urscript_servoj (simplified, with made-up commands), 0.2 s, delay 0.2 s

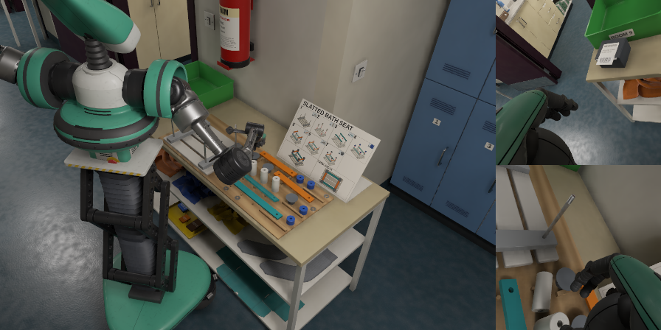R joints -34 43 17 108 49 -43 -6, 340 -422 127, 0 0 -100, 100 8 0, 42, tips 15 18 125, 24 75 125, 6 75 125, -10 40 66, -21 39 60. L joints 23 123 -50 138 56 -24 58, 328 378 331, 0 0 -100, -100 -1 0, 96, tips 15 12 123, 21 -106 124, 4 -106 125, -13 -107 122, -28 -104 102. Torso joints 420. Base. Camera -1022 -634 1220, 75 13 -65, 18 -98 2
right: servoj([-0.5960, 0.7527, 0.2968, 1.8843, 0.8634, -0.7551, -0.1069])
right: rq_move(143)
right: set_thumb([0.015, 0.018, 0.125])
right: set_index([0.024, 0.075, 0.125])
right: set_middle([0.006, 0.075, 0.125])
right: set_ring([-0.010, 0.040, 0.066])
right: set_little([-0.021, 0.039, 0.060])
left: servoj([0.4032, 2.1512, -0.8777, 2.4054, 0.9857, -0.4121, 1.0145])
left: rq_move(0)
left: set_thumb([0.015, 0.012, 0.123])
left: set_index([0.021, -0.106, 0.124])
left: set_middle([0.004, -0.106, 0.125])
left: set_ring([-0.013, -0.107, 0.122])
left: set_little([-0.028, -0.104, 0.102])
set_torso([0.420])
set_base([0.000, 0.000, 0.0000])

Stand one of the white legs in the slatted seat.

right: servoj([-0.6148, 0.7500, 0.2899, 1.8278, 0.9059, -0.6965, -0.1705])
right: set_thumb([0.015, 0.018, 0.124])
left: servoj([0.4050, 2.1520, -0.8791, 2.4072, 0.9837, -0.4127, 1.0160])
set_base([0.000, 0.000, -0.0002])
